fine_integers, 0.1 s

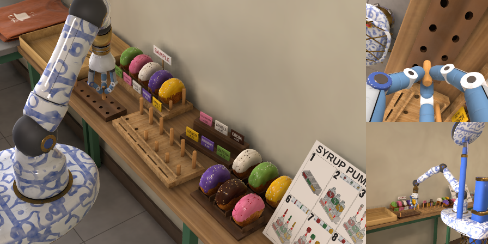R 427 304 98, 0 1 -100, 100 -6 0, 8, tips 0 -12 146, 11 6 146, -10 5 146. Base. Camera -320 -1092 1170, 49 62 -61, 80 -60 3
42721,30428,9794,-22846,-21488,-152,778,0,-1214,14575,1105,595,14565,-961,530,14598,0,0,0

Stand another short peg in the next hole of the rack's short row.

43405,25150,9757,-22863,-21497,-33,0,0,-801,14368,429,248,14228,-339,173,14216,13,-1,3
